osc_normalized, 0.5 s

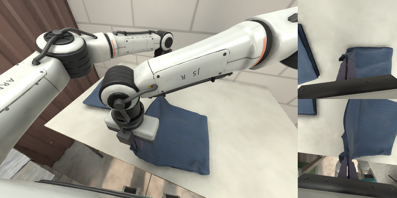R 271 65 133, -2 -5 -100, -20 -98 5, 4. L 565 5 129, -2 -5 -100, -19 -98 5, 4. Base. Head 8 46. Camera 150 11 501, 69 10 -72, 14 -99 0

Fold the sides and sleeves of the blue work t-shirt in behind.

[-0.079, -0.391, 0.383, -0.220, 0.048, 0.002, 0.91, -0.072, -0.395, 0.384, -0.231, 0.046, -0.001, 0.91, 0.000, 0.000, 0.000, 0.000, 0.000]
